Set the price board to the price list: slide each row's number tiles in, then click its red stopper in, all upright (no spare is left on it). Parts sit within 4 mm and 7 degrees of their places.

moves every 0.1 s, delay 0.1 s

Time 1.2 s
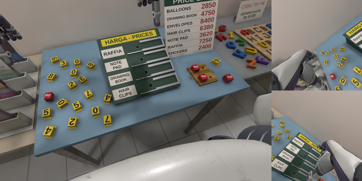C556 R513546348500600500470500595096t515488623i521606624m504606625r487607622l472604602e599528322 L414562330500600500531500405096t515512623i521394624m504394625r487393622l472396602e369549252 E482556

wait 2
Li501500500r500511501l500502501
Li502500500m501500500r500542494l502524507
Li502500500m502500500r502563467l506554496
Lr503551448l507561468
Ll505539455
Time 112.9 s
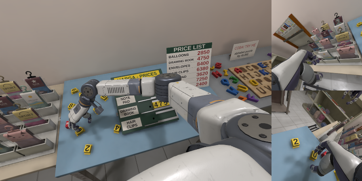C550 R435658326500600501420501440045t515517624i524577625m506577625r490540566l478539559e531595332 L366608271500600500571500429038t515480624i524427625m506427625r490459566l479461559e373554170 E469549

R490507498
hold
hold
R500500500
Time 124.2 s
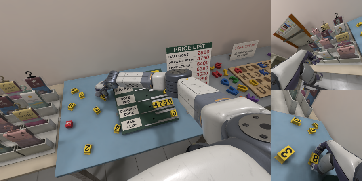C550 R453668381500600500419500559032t515524624i524570625m507570625r490540566l479540559e544592336 L365607271500600500570500429038t515480624i524427625m506427625r490459566l479461559e373554170 E469549

R500498500t503533487i498484495m499485494
R500491500t503529490i499485496r500500497e502492504
R501480500500499500500t503527491i499484496m500486495r500500497l501501498
R503466498501493500500t502524492i499486496r500500497l501501498
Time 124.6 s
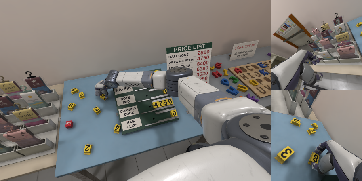C550 R453664381500600500419500559029t515526624i524569625m506570625r490540562l479540556e546589337 L365608271500600500570500429038t515480624i524427625m506427625r490459566l479461559e373554170 E469549

R506455496502486500500t502521493i499489497m500489496r500500497l500501498
R512449492503478500500t501517495i499491498m499491497r500500497l500500498
R518450487503471500500t501515496i499492498m499493498l500500498
R526456482504466500500t501514497i499493499r500501497l500501498
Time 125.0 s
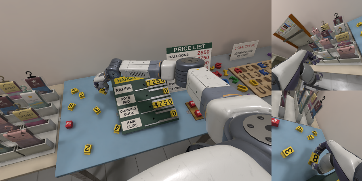C550 R457645378499600504406498534030t515525624i524569625m506570625r490540559l479541553e556580341 L365608271500600500570500429038t515480624i524427625m506427625r490459566l479461559e373554170 E469549

R532464477505463499500t501513497l500501498
R537477474505461498500t502514497
R540486472506460497500r499501499
R541496471506459497500e529494494
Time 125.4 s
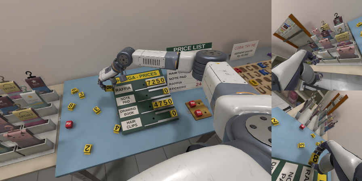C550 R469635370498599511401499488030t515525624i524569626m506570625r490541557l478542551e568575341 L365608271500600500570500429038t515480624i524427625m506427625r490459566l479461559e373554170 E469549

R542502471506458496500t501513497m500494498r500502499e524495494
R542508471506458494500e519498494
R541511471507458493500t501512497i499494498e515498495
R541514472507459493500e515497495
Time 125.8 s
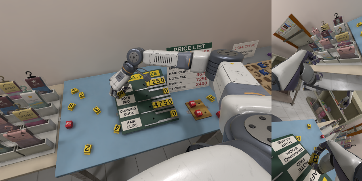C550 R486635358495598519424509436030t515525624i524569626m507570625r490543556l478542551e578573338 L365608271500600500570500429038t515480624i524427625m506427625r490459566l479461559e373554170 E469549

R541515473507460492500e514497495
R542517473507462491500t501516496i499492498m499493498e513497495
R543519472507462491500t501520495i499490498m499491497e512497495
R544520473507464491500t502521494
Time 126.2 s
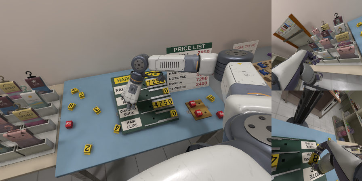C550 R502641347493596527470523408030t515525624i524569625m506569625r490543556l478542551e584572336 L365608271500600500570500429038t515480624i524427625m506427625r490459566l479461559e373554170 E469549

R545522474507467491500m500490497
R543524478506472491500t502519495m500491497
R539526483505478492500
R528523491503487495500t501517496
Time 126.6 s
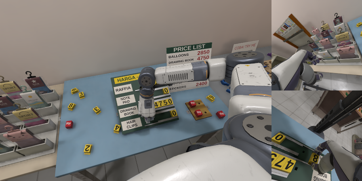C550 R522652337491594533519534408029t515525624i524569625m506570625r490543556l478542551e592571332 L365608271500600500570500429038t515480624i524427625m506427625r490459566l479461559e373554171 E469549

R517519498501495498500i499491498m500492498
R507511501t501516496
R502504501i499492498
Rt501515496i499493498m499493497
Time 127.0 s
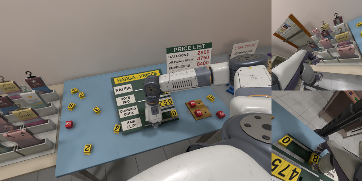C550 R526657336491594533524534409030t515525624i524569625m507570625r490543556l478542551e594572330 L365608271500600500570500429038t515480624i524427625m506427625r490459566l479461559e373554170 E469549

R500499500500500500500t501514497m499493498
R500500500t501513497m500494498
R500502501t501514497m500493498
R501506502499502501500t502515497
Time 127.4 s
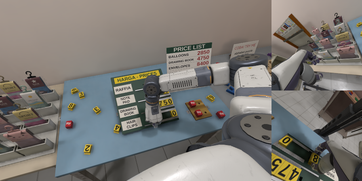C550 R526657336491594533524534409030t515525624i524569625m506569625r490543556l478542551e594572330 L365608271500600500570500429038t515480624i524427625m506427625r490459566l479461559e373554170 E469549

R502509502t502516496
R503509502
R504507501
R504504500t501515497
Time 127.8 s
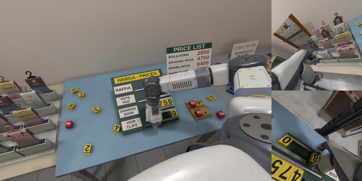C550 R527660337491594532522534408030t515525624i524569625m506570625r490543556l478542551e594573330 L365608271500600500570500429038t515480624i524427625m506427625r490459566l479461559e373554170 E469549

R506502500
R508501501
R512501503
R515500505
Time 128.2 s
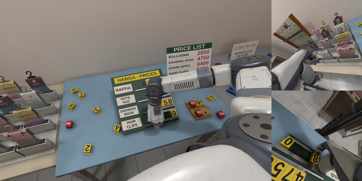C550 R530661337491594533522534408030t515524625i524569625m506569625r490543556l478542551e596573329 L366608271500600500570500429038t515480624i524427625m506427625r490459566l479461559e373554171 E469549

R520500506t502514497i499494499m500494498
R526500507t502513497
R529500508t502512497
R531500509m499495498
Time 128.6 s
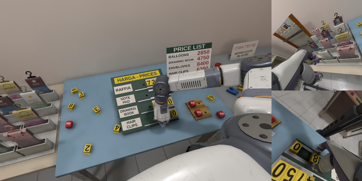C550 R538660340491594533522534408030t515524625i523569625m507569625r490543556l478542551e601570326 L365608271500600500570500429038t515480624i524427625m506427625r490459566l479461559e373554170 E469549

R528500508t501512497i500494499
R523500506t501513497m500494498
R515500504t500506499i500497500m500497500
Rt501500500i499500500m501500500
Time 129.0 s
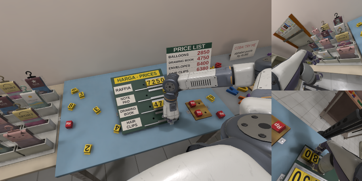C550 R549660342491594533522534408030t515524624i524569625m506569625r490543556l478542551e607566321 L365608271500600500570500429038t515480624i524427625m506427625r490459566l479461559e373554170 E469549

Rt500498500i499502500m500502500
Rt501497500i500503500m500503500
Ri500503500
Rt500498500i500501500m500501500
R500500500r500497503l500498504
Rr500498506l500499503
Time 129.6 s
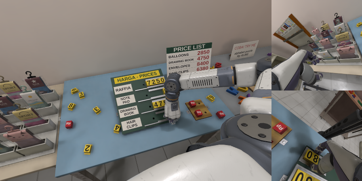C550 R550660343491594532522534408037t515521625i523573626m506573625r490543556l478542551e608566320 L365608271500600500570500429038t515480624i524427625m506427625r490459566l479461559e373554170 E469549

R499496499t500496500i500504500m500504500r500499505l500498506
R497487496r500500503
R488478495499505502500r500500502l501499504
R473472496498513504500r500500502
